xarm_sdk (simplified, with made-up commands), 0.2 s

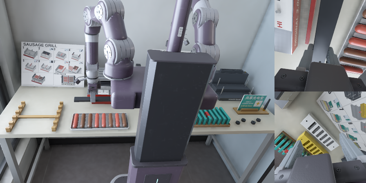R 492 -187 1101, 0 0 -100, 87 -50 0, 94. L 305 317 891, 1 0 -100, -100 -6 -1, 35. Base. Camera -726 242 1610, 83 -16 -53, -12 -99 10
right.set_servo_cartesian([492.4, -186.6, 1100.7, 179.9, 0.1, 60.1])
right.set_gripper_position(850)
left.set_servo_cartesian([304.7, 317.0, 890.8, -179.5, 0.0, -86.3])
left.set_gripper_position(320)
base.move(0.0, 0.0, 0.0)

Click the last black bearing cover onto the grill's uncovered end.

right.set_servo_cartesian([492.7, -186.6, 1100.6, 179.9, 0.0, 60.1])
left.set_servo_cartesian([324.4, 319.6, 937.0, -179.6, 0.0, -78.8])
left.set_gripper_position(230)
base.move(0.1, -0.1, 0.0)
